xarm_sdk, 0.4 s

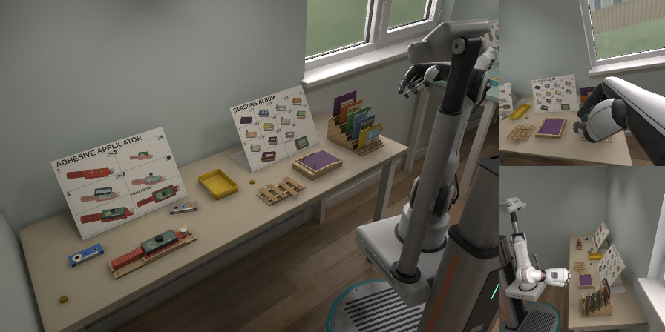R 503 -210 325, -5 75 -66, 99 14 8, 2, tips 21 49 176, 22 83 178, 9 62 105, -14 57 94, -31 56 85. Base. Camera -668 840 924, 80 -25 -54, -32 -95 -4
arm.set_servo_cartesian([502.5, -209.8, 325.1, 172.7, -48.5, 103.7])
arm.set_gripper_position(12)
arm.move_thumb(21.2, 49.3, 176.3)
arm.move_index(22.3, 83.2, 178.2)
arm.move_middle(8.8, 61.9, 105.2)
arm.move_ring(-14.2, 57.1, 93.8)
arm.move_little(-30.6, 55.7, 84.8)
base.move(0.0, 0.0, 0.0)

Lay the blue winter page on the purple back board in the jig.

arm.set_servo_cartesian([502.7, -209.7, 325.0, 172.7, -48.5, 103.7])
arm.move_thumb(21.4, 49.0, 177.1)
arm.move_index(21.9, 83.5, 177.6)
arm.move_middle(8.8, 61.7, 105.2)
arm.move_ring(-13.8, 57.2, 94.0)
arm.move_little(-30.3, 55.7, 84.9)
base.move(31.2, -67.8, 0.0)
